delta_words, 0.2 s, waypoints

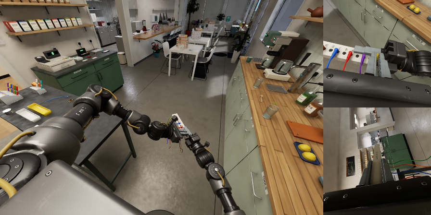R 157 608 466, -36 -1 93, 0 100 1, 19. L 143 563 407, 82 50 29, 34 0 -94, 6. Head 24 41. Camera 726, 0 66 75, 100 0 0

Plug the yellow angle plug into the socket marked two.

R up 1 tipaway 0 close 19 L left 3 away 7 ccw 7 close 6
